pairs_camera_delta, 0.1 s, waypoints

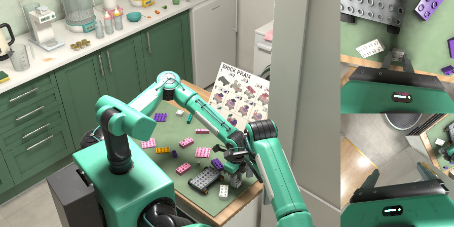R 267 223 1307, 8 81 58, -28 -54 79, 110. L 274 281 1781, 8 82 57, 68 -47 57, 30. Base. Camera 1314, -8 -81 -58

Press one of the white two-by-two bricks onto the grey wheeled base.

R: position x=+1 y=+0 z=+1 rotation rx=+0.0 ry=+0.0 rz=+0.2 | L: position x=-1 y=-8 z=-6 rotation rx=+0.2 ry=-0.7 rz=-0.4 grip=-30 | base forward=+0 left=+0 turn_left=+0.0
